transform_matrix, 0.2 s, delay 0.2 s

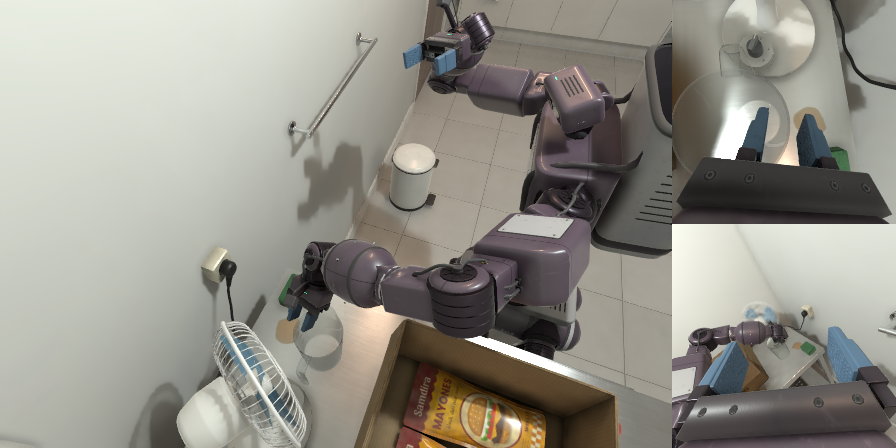R 485 39 526, 51 86 -7, 82 -51 -27, 94. L 589 584 143, 12 63 -77, 96 -28 -8, 36. Camera 332 868 999, 27 -54 -80, -92 -39 -5
right matrix: 0.271 0.815 0.512 0.485 -0.083 -0.510 0.856 0.039 0.959 -0.275 -0.071 0.526; gripper: 0.094
left matrix: 0.264 0.958 0.115 0.589 0.725 -0.275 0.631 0.584 0.636 -0.083 -0.767 0.143; gripper: 0.036

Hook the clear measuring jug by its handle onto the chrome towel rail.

right matrix: 0.271 0.815 0.512 0.485 -0.083 -0.510 0.856 0.039 0.959 -0.275 -0.070 0.526
left matrix: 0.264 0.957 0.118 0.589 0.725 -0.277 0.630 0.584 0.636 -0.081 -0.767 0.134
